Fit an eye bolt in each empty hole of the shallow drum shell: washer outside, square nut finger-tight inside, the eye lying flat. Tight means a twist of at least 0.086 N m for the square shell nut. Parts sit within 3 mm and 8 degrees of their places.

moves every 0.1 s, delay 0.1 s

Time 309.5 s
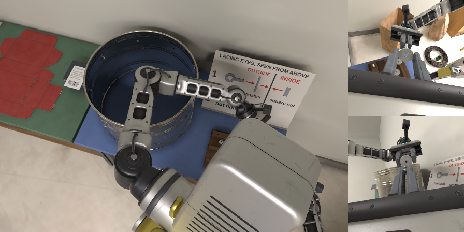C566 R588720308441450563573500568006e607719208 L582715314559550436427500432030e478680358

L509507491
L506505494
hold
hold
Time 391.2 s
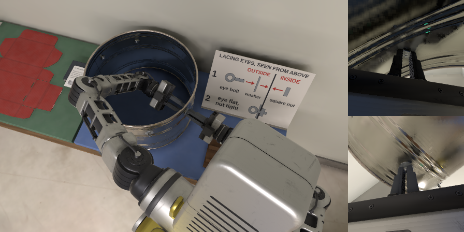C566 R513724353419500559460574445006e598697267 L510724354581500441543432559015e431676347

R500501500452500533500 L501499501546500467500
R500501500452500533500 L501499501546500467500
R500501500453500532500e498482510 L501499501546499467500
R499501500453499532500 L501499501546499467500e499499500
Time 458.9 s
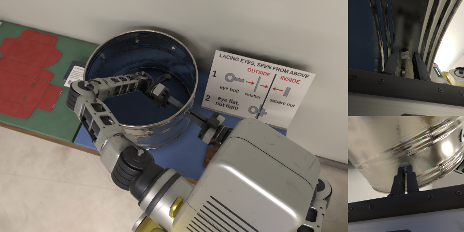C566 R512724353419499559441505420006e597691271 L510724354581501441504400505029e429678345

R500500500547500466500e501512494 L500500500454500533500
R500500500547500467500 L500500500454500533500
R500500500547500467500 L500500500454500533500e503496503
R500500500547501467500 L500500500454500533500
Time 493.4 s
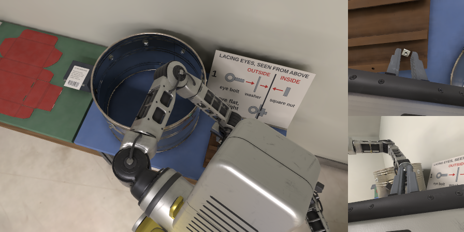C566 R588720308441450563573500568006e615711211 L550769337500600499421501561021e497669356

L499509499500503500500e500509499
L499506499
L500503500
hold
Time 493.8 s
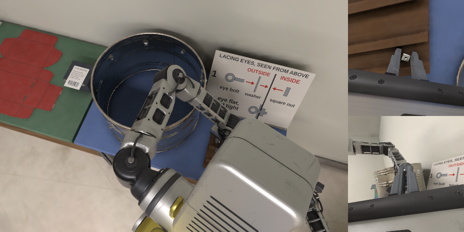C566 R588720308441450563573500568006e615711211 L550773337500600499423501564021e497673356

L500500500
hold
L500500500500500500479
hold
hold
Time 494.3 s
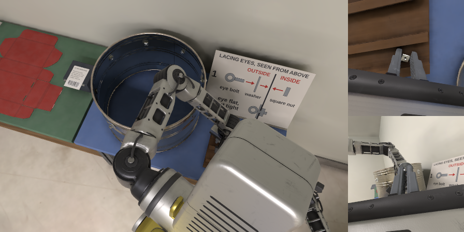C566 R588720308441450563573500568006e615711211 L550773337500600499423501564015e497673356

hold
L500499500
L500496500500499500500
L500492500500497499500
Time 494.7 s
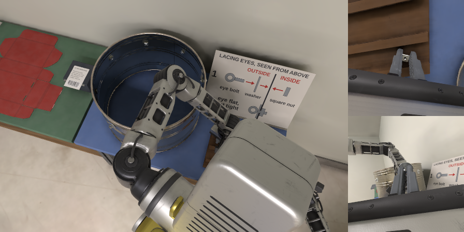C566 R588720308441450563573500568006e615711211 L550773337500600499423501564015e497673356

L500485499498490498500
L501476499496482497500
L501467499493472495500
R499500500 L500462499491464494500
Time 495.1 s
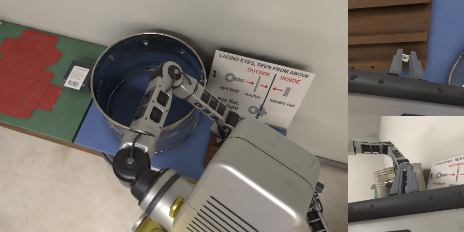C566 R588720308441450563573500568006e615711211 L550766337503600496414505552015e493670357

R493501504499499499500 L500458500489459494500
R484502508497498497500e499501503 L499457501486457495500e464483504
R472504514496497495500e500500510 L497457501484456496500
R462506520494496493500e500500516 L497456501483457497500
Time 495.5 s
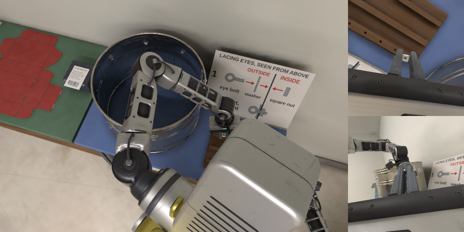C566 R583721311438453563572500570006e615712214 L550746337519597484403517483015e474661360

R454507524493495492500e498501521 L496457502481457499500
R450508526492494491500e497502524 L496457502479458500500
R448509526492494491500e495501528 L496456502478459501500
R449508526492495491500e494499530 L496456502477460502500
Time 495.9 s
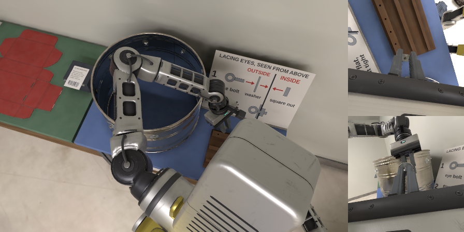C566 R563724322428468562566499575006e613713224 L548726337534590474434503425015e459656359

R451507525493495491500e492498532 L496456502475461503500
R455507524493496492500e491498532 L496456502473462504500
R462504521495497494500 L496456502471463505500
R470501517497498496500 L495457502470464507500
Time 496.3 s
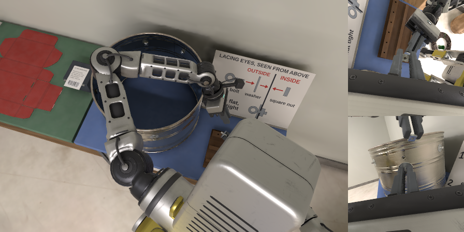C566 R544727332422482560561500580006e610712235 L547709338546582466481472406015e450654356

R481499513 L492460504469466508500
R489499507 L487466506467468508500
R495499503 L480475509466469509500
R499500501 L473483511465470510500
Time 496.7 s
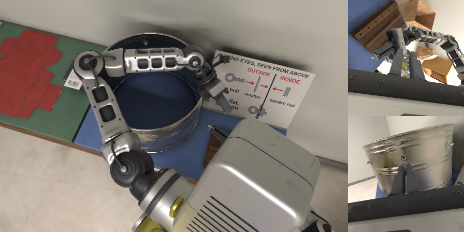C566 R534727338420486558559500581006e606712243 L543691340557570457532432434015e440654352

L467491513464472511500
L463496516463475512500
L462498517462477513500
L462498516461478513500
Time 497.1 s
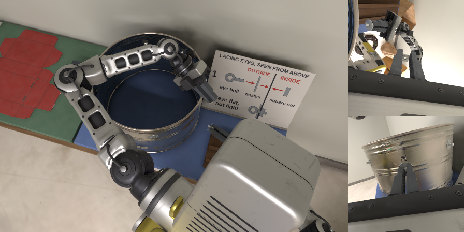C566 R534727338420486559559500581006e606712243 L529686346567554450561421497015e426659344

L463500514460480514500
L466503514459482515500
L473510512459485515500
L480519509459486515500
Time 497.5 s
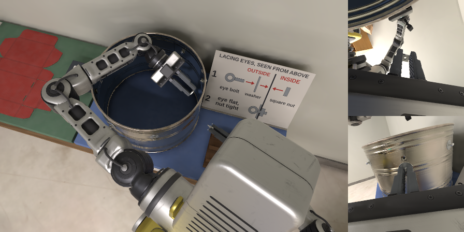C566 R534727338420486559559500581006e606712243 L513686353574537444567454558015e418664337

L487528506458488516500
L493535503457490516500
L497538502458493515500
R500500500 L498540502461495515500
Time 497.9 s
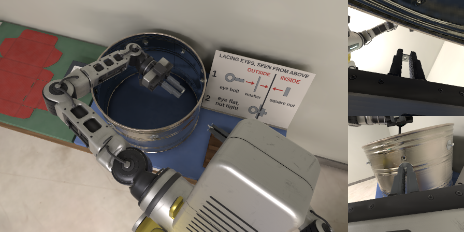C566 R534727338420486559559500581006e606712243 L506697356578518440558517580015e419665337

L499541501467496513500
L499540501474497510500
L499535500484499506500
L500530500492500503500
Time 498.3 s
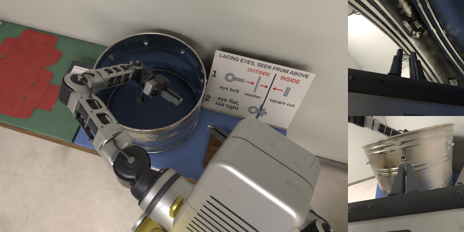C566 R534727338420486559559500581006e606712243 L505715357580502440545565562015e428669345

L500522500
L500514500
L500507500
L501502500500500500500
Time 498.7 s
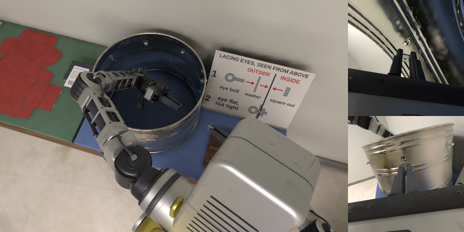C566 R534727338420486559559500581006e606712243 L505725357580500440543570557015e434673349

L500500500
hold
R499500501 L500499499
R494499503499500499500 L504499496
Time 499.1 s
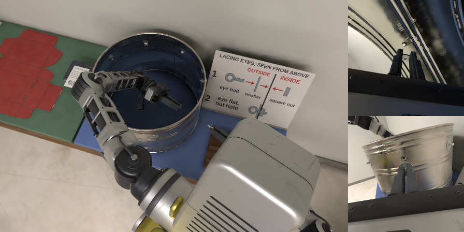C566 R534727338420486559559500581006e606712243 L505726357580500440543570557015e434673349

R488498507497501497500 L508499493
R480496511496502494500 L513499488500501500500
R476495513495502493500 L516499485500502500500
R478496511496501494500 L514500487
